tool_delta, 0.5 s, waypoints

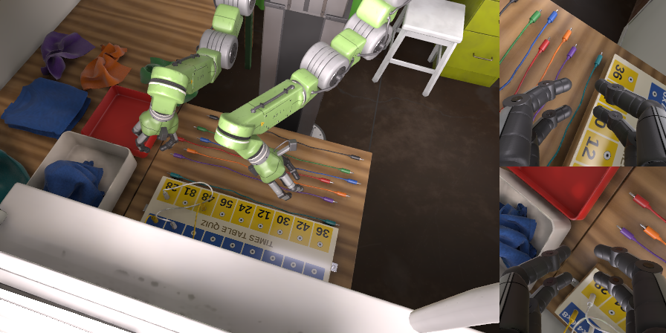R -252 793 508, -34 94 2, 89 32 33, 26, tips 18 -21 147, 18 21 147, -18 21 146, -18 -21 147. L 132 816 391, 61 77 -16, 11 -28 -95, 26, tips 18 21 146, 18 -21 147, -18 -21 146, -18 21 147. Base. Camera 942, 2 88 48, 100 -2 0

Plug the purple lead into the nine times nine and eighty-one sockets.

R532552520508525473499t500500500i500499500m500501500r500500500 L567485609485543556499t500500500m500500500r500500500 B500500500
